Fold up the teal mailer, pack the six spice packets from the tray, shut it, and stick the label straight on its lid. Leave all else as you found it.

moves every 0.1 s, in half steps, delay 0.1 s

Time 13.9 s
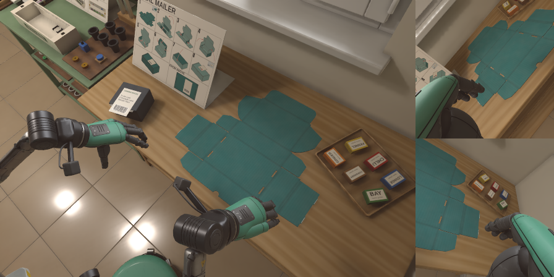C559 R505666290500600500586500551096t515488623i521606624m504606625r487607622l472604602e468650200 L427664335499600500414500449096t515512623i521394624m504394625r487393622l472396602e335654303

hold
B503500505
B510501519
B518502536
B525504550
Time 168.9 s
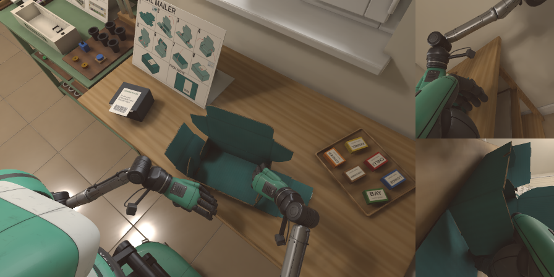C559 R526713334522575563410490543000t515541624i520554625m505555624r487556622l473560609e507689221 L472709307531594486413534537063t515492624i521414625m504414625r487414622l473413610e363703311

hold
L512502503
L531508510502502500500
L541510515502504500500
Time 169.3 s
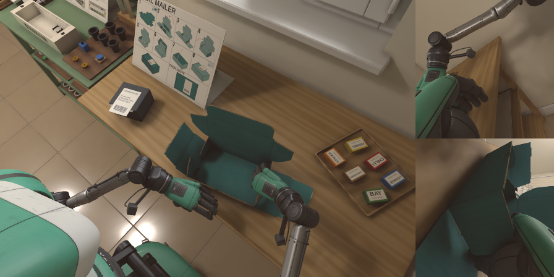C559 R527713334522575563410490543000t515541624i520554625m505555624r487556622l473560609e507689221 L473709307531594486413534537063t515492624i521414625m504414625r487414622l473413610e363703312

Rt506518494i500489496m500492497l500499500 L535508515
L523502516
L513500515
L509500515l500498499
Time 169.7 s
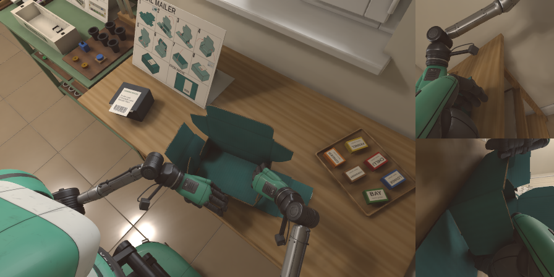C559 R527713334522575563410490543000t515541625i521553625m505555625r487556622l473559609e507689221 L480711310531594486414534538063t515492624i521414625m504414625r487414622l473413610e371703314

L509502517l499498499
L509502513
hold
Ll497496498
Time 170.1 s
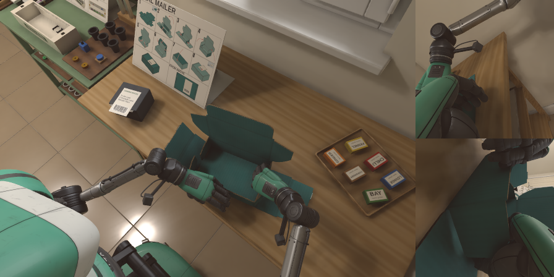C559 R527713334522575563410490543000t515541625i521553625m505555625r487557622l473559609e507689221 L482711313531594487414534538063t515492624i521414625m504414625r487414622l474414610e372703316

hold
Ll497495498
L502500504l497495498
L504500506l497495497
L504500506l496494497
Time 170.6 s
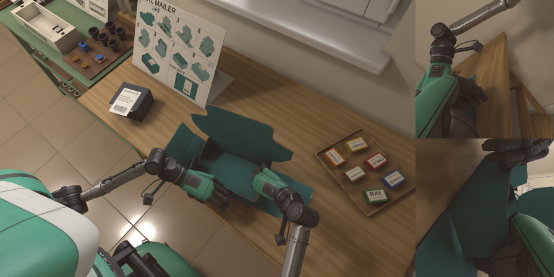C559 R527713334522575563410490543000t515541625i521553625m505554625r487556622l473559609e507689221 L482711314531594487414534538063t515492624i521414625m504414625r487414622l474413610e372703316

L504500506l496493496
Ll497495497
Ll498498499
L502500502l499500500
